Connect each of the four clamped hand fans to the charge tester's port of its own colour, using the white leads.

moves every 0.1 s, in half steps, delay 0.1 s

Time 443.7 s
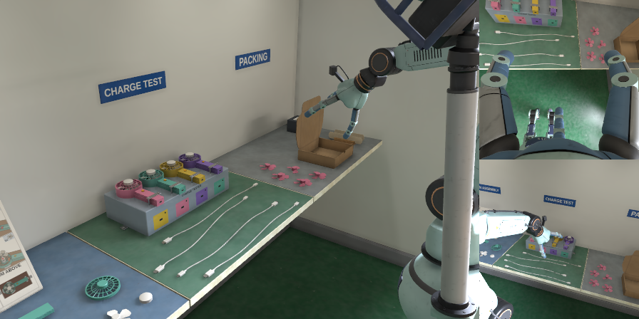C523 R563591557455574551586520546142t500418647i571541647m429541647e646530459

hold
B504501501
B513504502
B526507504
B538511507
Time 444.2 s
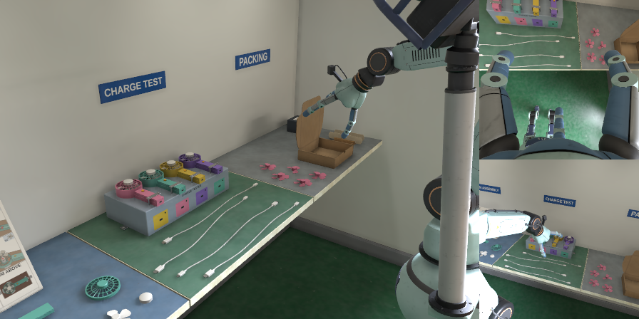C523 R559591559455573551586521547142t500418647i571541647m429541647e641530462

B548514509
B555517510
B559518511
B559518511
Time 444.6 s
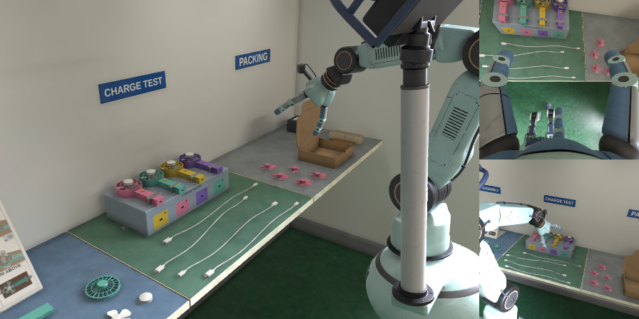C523 R534591567453574549585520549142t500418647i571541647m429541647e620530472

B558517511
B553515510
B546513508
B535510506
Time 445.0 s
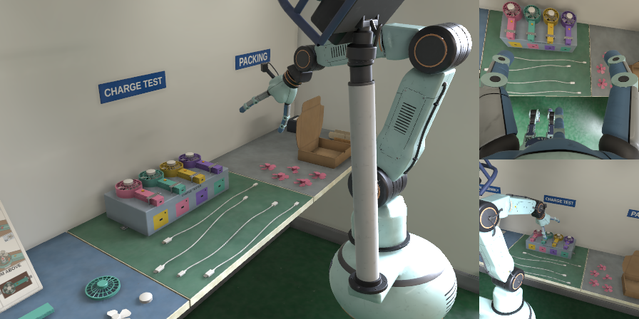C523 R506591575452574548583520552142t500418647i571541647m429541647e598530482

B523507504
B510504502
hold
hold
